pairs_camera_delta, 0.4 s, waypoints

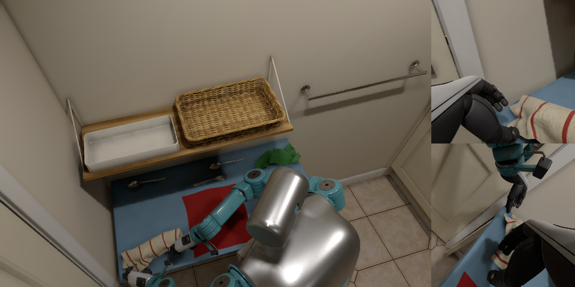R -124 439 1338, -1 50 86, -97 20 -13, 41, tips 15 19 124, 21 75 125, 4 75 125. L -306 505 1294, -20 7 98, 98 5 19, 42, tips 15 -18 124, 21 -76 125, 4 -76 125. Base. Camera 1386, -3 -61 -79

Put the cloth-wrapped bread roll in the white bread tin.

R: position x=+9 y=-14 z=-7 rotation rx=-3.5 ry=+3.8 rz=+3.1 grip=+1 thumb thumb_x=+0 thumb_y=+0 thumb_z=+0 index index_x=+0 index_y=+1 index_z=+0 middle middle_x=+0 middle_y=+0 middle_z=+0 | L: position x=+6 y=-18 z=-10 rotation rx=-9.6 ry=+5.2 rz=+6.8 grip=+6 thumb thumb_x=+0 thumb_y=+3 thumb_z=+0 index index_x=+0 index_y=-2 index_z=+0 middle middle_x=+0 middle_y=-2 middle_z=+0 | base forward=+0 left=+0 turn_left=+0.0
